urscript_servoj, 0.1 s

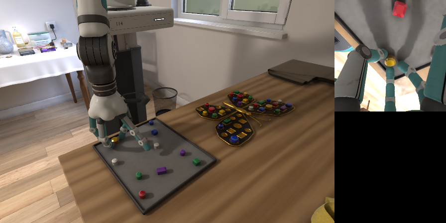R joints 31 48 110 0 21 53, 466 -245 22, 0 0 -100, 11 -99 1, 29, tips 0 -22 147, 113 -36 129, 13 18 147, -13 18 147, -113 -37 129. Torso joints 744. Camera 931 -385 385, -70 50 -52, 59 81 -2
servoj([0.5423, 0.8438, 1.9272, -0.0075, 0.3652, 0.9266])
rq_move(209)
set_thumb([0.000, -0.022, 0.147])
set_index([0.113, -0.036, 0.129])
set_middle([0.013, 0.018, 0.147])
set_ring([-0.013, 0.018, 0.147])
set_little([-0.113, -0.037, 0.129])
set_torso([0.744])

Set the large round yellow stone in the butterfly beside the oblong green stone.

servoj([0.5429, 0.8446, 1.9271, -0.0071, 0.3640, 0.9246])
rq_move(212)
set_thumb([0.000, -0.020, 0.147])
set_middle([0.012, 0.016, 0.147])
set_ring([-0.012, 0.016, 0.147])
set_little([-0.112, -0.037, 0.129])
